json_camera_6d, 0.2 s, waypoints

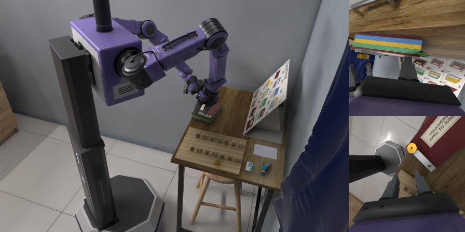R 132 -23 1501, -31 68 66, 90 -3 44, 42. L 187 -91 1667, 60 78 -20, 73 -42 55, 0. Base. Camera 992, 1 -80 -61
{"right": {"position": [0.132, -0.023, 1.501], "rotation": [-0.322, -0.728, 0.605, 0.896, -0.027, 0.443], "gripper": 0.042}, "left": {"position": [0.187, -0.091, 1.667], "rotation": [-0.342, 0.474, 0.811, 0.726, -0.415, 0.549], "gripper": 0.000}, "base": [0.000, 0.000, 0.000]}

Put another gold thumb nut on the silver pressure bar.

{"right": {"position": [0.143, 0.009, 1.464], "rotation": [-0.596, -0.728, 0.339, 0.690, -0.249, 0.679], "gripper": 0.043}, "left": {"position": [0.186, -0.086, 1.671], "rotation": [-0.352, 0.466, 0.811, 0.726, -0.411, 0.552], "gripper": 0.000}, "base": [0.000, 0.000, 0.000]}
